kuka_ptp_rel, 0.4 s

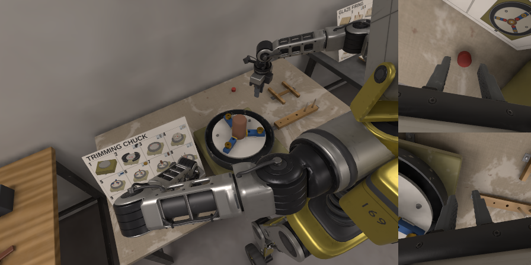R joints 86 20 -102 74 -90 77 27, 515 -87 209, 0 0 -100, 46 -89 0, 26. L joints 67 72 -117 108 -118 48 64, 298 356 45, 0 0 -100, 27 -96 0, 46. Torso joints 471. Base. Camera -45 386 895, 57 -16 -80, -42 -90 -12

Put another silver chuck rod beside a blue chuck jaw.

R: PTP_REL {A1 -2.50, A2 12.48, A3 -2.01, A4 7.64, A5 -3.02, A6 -4.19, A7 -13.59}
